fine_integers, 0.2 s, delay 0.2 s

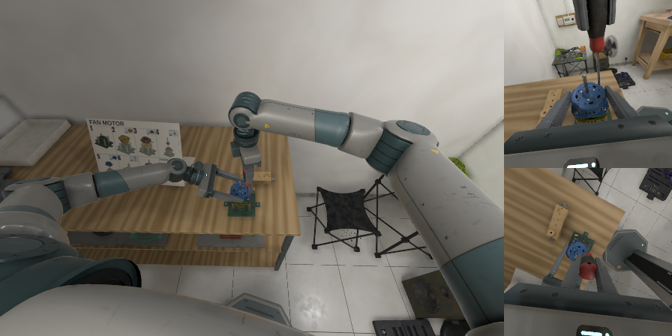R 509 149 1109, 0 0 -100, -85 -53 0, 31. L 531 188 973, 23 -85 -47, -97 -26 0, 83. Base. Head 16 51. Camera 129 24 1643, 61 18 -78, 28 -96 0
50867,14928,110893,-27463,15236,-29,3112,53085,18840,97278,17884,-13782,10794,8251,0,0,0,2829,8831

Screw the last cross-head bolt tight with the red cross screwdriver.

50911,14991,111387,-30332,8210,-36,13,53096,18839,97266,17905,-13785,10794,7251,-1,2,0,2854,8830
